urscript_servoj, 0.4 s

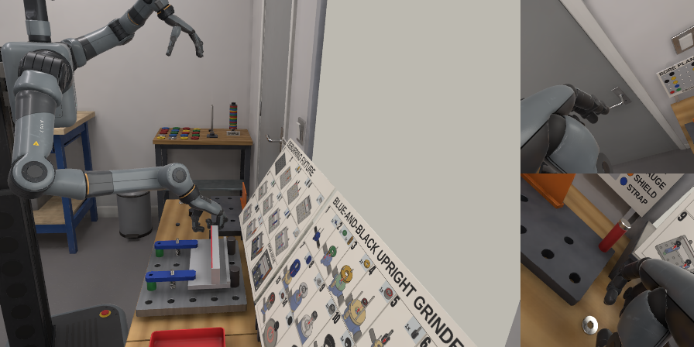R joints -15 38 -11 108 12 -52 35, 474 -392 858, -1 -2 -100, 98 -21 0, 17, tips 18 23 107, 26 69 109, 6 44 75, -13 40 66. L joints 101 57 -54 96 -100 99 -121, 512 32 1384, 0 0 -100, -100 0 0, 96, tips 17 13 122, 29 -106 123, 6 -107 125, -18 -107 121. Torso joints 779. Base. Camera 159 -1385 1412, 41 85 -32, 91 -42 4
servoj([-0.2595, 0.6623, -0.1869, 1.8775, 0.2111, -0.9158, 0.6077]) # right
rq_move(211) # right
set_thumb([0.018, 0.023, 0.107]) # right
set_index([0.026, 0.069, 0.109]) # right
set_middle([0.006, 0.044, 0.075]) # right
set_ring([-0.013, 0.040, 0.066]) # right
servoj([1.7590, 0.9946, -0.9363, 1.6817, -1.7512, 1.7250, -2.1064]) # left
rq_move(0) # left
set_thumb([0.017, 0.013, 0.122]) # left
set_index([0.029, -0.106, 0.123]) # left
set_middle([0.006, -0.107, 0.125]) # left
set_ring([-0.018, -0.107, 0.121]) # left
set_torso([0.779])
set_base([0.000, 0.000, 0.0000])

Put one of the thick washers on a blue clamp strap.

servoj([-0.2520, 0.6719, -0.1957, 1.8463, 0.2407, -0.8711, 0.5751]) # right
rq_move(209) # right
set_thumb([0.017, 0.023, 0.108]) # right
set_index([0.026, 0.070, 0.109]) # right
set_ring([-0.013, 0.040, 0.067]) # right
servoj([1.7594, 0.9933, -0.9369, 1.6800, -1.7514, 1.7253, -2.1071]) # left
set_base([0.000, 0.000, 0.0004])
